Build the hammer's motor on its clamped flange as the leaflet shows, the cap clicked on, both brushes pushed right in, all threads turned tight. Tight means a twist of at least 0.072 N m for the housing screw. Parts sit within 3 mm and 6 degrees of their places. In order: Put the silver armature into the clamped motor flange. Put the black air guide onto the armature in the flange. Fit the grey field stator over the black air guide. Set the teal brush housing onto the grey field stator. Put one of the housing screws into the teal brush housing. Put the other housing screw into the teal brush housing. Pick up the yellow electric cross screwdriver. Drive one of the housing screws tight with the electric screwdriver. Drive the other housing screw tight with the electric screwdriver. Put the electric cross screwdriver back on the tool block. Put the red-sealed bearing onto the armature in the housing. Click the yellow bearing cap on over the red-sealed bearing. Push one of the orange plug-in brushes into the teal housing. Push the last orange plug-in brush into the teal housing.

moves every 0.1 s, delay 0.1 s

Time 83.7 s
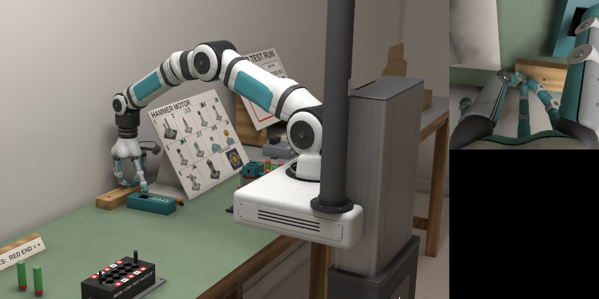C516 R428676766499600500403499476007t500489647i611464631m507510647r493509647l387464630e497570703

Rt500504498i501500499m497497498r503497498
Rt500505497i499500501m497496497r502498497l503501502
Rt500506497i497501502r500499497l504501504
Rt500505497i497501502l505501504
Ri498501502m499496498l506502505
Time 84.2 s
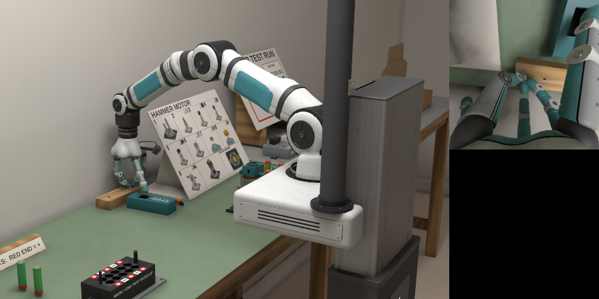C516 R429676766499600500403499476005t500489647i610464632m506509647r494508647l390464632e497570703

Rt500504498i495502504
Ri494502504l505501503
Ri497501502l504501502
Rt500502499i502499499m499498499r500499499l501500500
Rt500501500m499500500r500501500l497499498
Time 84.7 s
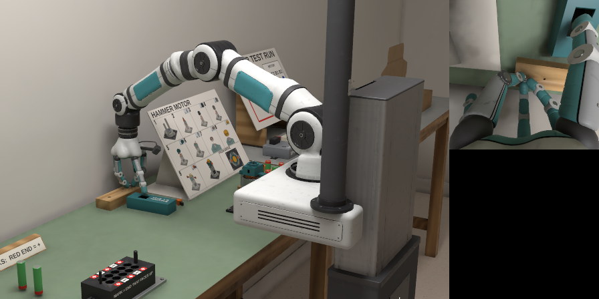C516 R429676766499600500403499476005t500489647i603467637m507509647r494508647l397466637e497570703

Rt500499500i503499498m500501500l497499499
Rm501501500r500501500l498500499
Rt500499499m501501500r499501500
Rt500499499m502502500r499501500l500501500
Rt500497500m502503500r498502500l500500499
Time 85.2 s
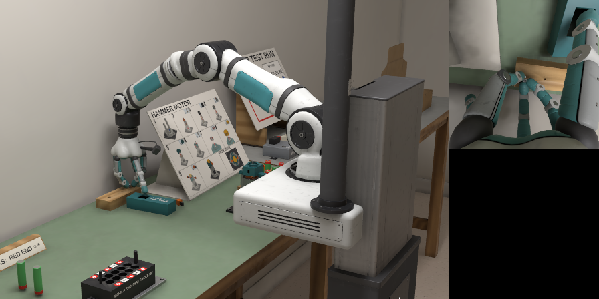C516 R429676766499600500403499476007t500488647i607465634m507510647r494509647l396466637e497570703

Rt500498500m502503500l500500499
Rt500499500m502503500
Rl500499500
Rt500497500i501500499m502503500r498503500l492497494
Rt500496500i503499497r497504500l489496491
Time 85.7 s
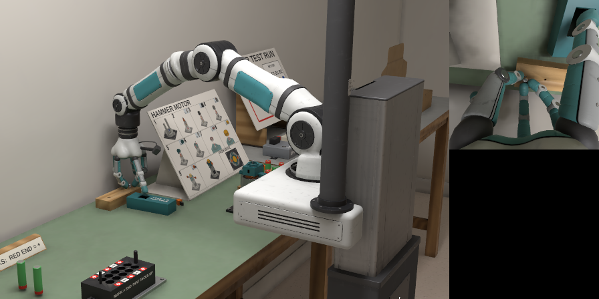C516 R429676766499600500403499476013t500486647i607465634m509513647r492510647l402468641e497570703

Ri504498496r498504500l492497493
Ri504498496
Ri503499497l496499497
hold
Ri502500499
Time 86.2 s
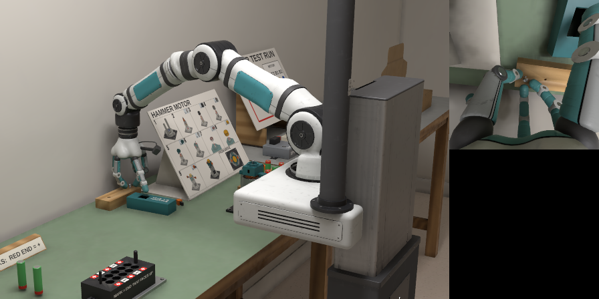C516 R429676766499600500403499476020t500482647i611464630m510515647r490514647l396466636e497570703

Rl496499497
Rl496499497
Rl496499496
Rm500499500
Rl497499497
Rl498499498
hold
Rl496499496
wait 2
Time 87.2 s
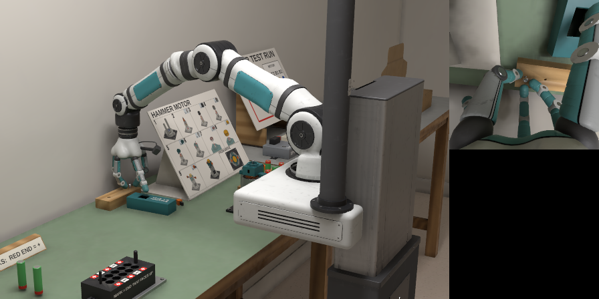C516 R429676766499600500403499476020t500482647i613464629m510514647r489515647l390465632e497570703

R501499498
R502499497l496498496
hold
Rl497499497
Rl499500499
hold
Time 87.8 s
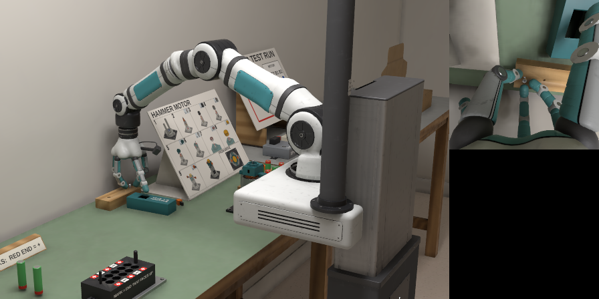C516 R429676766499600500403499476020t500482647i613464629m510514647r489515647l387463629e497569702

hold
Rt500504500m498497500r502497500
Rt500505500m497496500r503496500
Rt500505500m497496500r503496500
Rt500505500m497495500r503495500
Rt500505500m497495500r503495500
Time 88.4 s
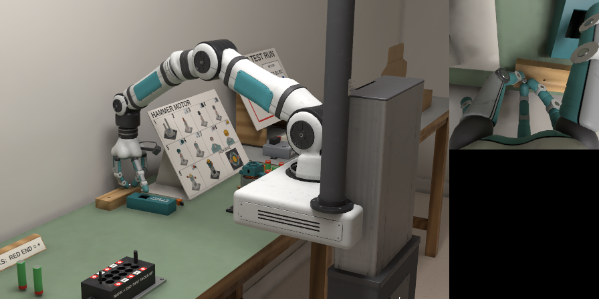C516 R429676766499600500403499476011t500487647i613464629m508511647r492511647l389464631e497569702

Rt500505500m496495500r503495500
Rt500500499m499499499r505494501
Rt500504498i499500501m497497498r503497498l499499499
Rt500505496i497501503m497496496r503497496l501500501
Rt500506497i496501504m497496497r501498496l503501502
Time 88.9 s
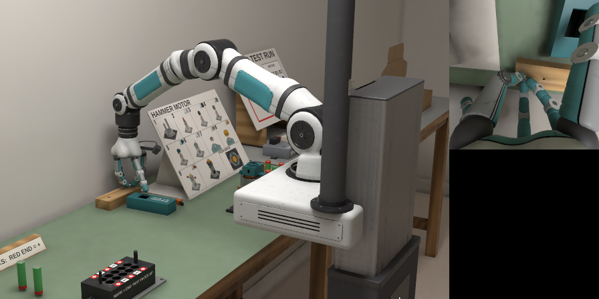C516 R429675766499600500403499476005t500488647i613464629m507509648r495507649l389464631e497569702

Ri495501504l504501503
Ri496501503m498496498l503501503
Rl506502504
R501500500i496501503l506502504
Ri495502504l504501503
Rt500502499i498501502m499498499r501499499l499500499
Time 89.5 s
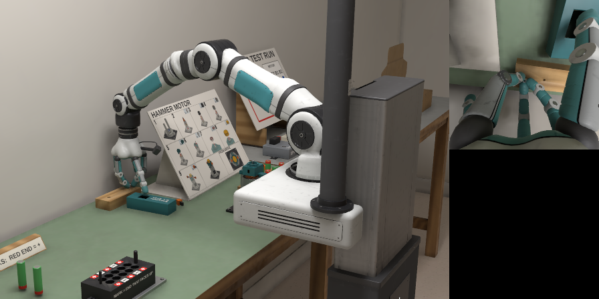C516 R429676766499600500403499476005t500489647i607465634m507509647r494508647l396466636e497569702

Rt500499500i502499498m499500500r500500501l496499498
Rm500501500r500501500
Rm501501500r499501500
Rt500499500m501501500
Rm501502500r499502500
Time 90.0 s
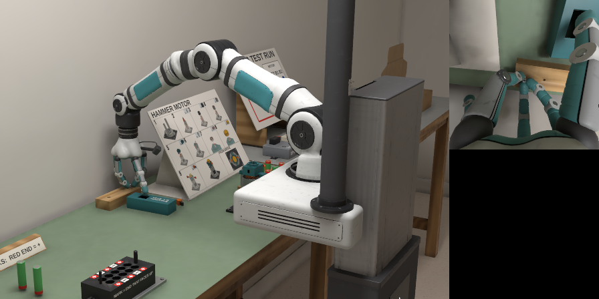C516 R429676766499600500403499476007t500488647i606465634m507509647r493508647l393465635e497570702

Rt500497500m502503500r499502500l499500499
hold
Rt500497500m502503500l499499499
Rr499501500l497499497
Rm501502501
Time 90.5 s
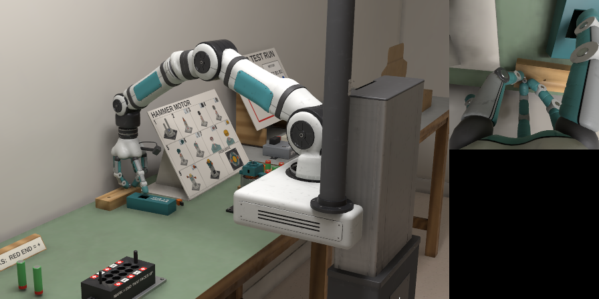C516 R429676766499600500403499476011t500486646i607465634m509512647r492510647l394466636e497570702

Rm500500501l498499498
Rt500494500i502500499m503504500r497505500l496499497
Rt500495500i504499497
Rt500498500i504499497m503505500
Ri503499497m501502500l496499497
Rm500499500l496499496
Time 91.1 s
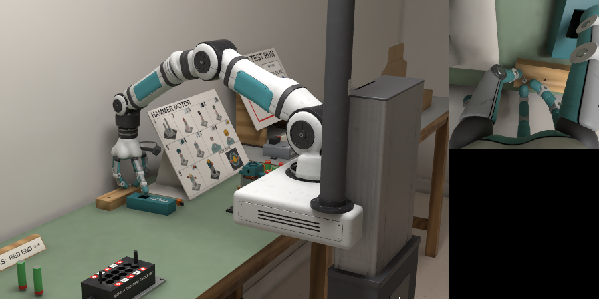C516 R429676766499600500403499476021t500482646i611464631m511516646r489514646l392465633e497570702

Rt500502499i501500499m499498499r502498499
Rt500502499i497501503m498497499r502497499l501500500
Rt500499500i501500499m499500500r500500501l498499498
Rt500499501m500500501r499501501
hold
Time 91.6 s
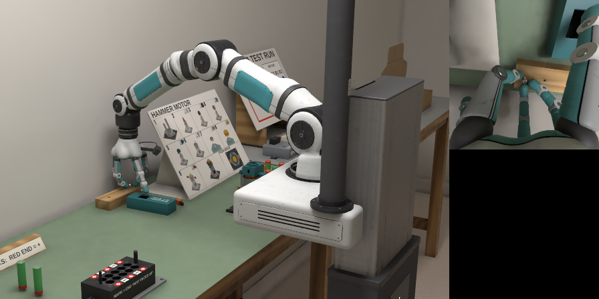C516 R429676766499600500403500476018t500483646i611464631m510514646r490513646l389464631e497570702

hold
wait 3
R501498499t500499500
hold
hold
hold
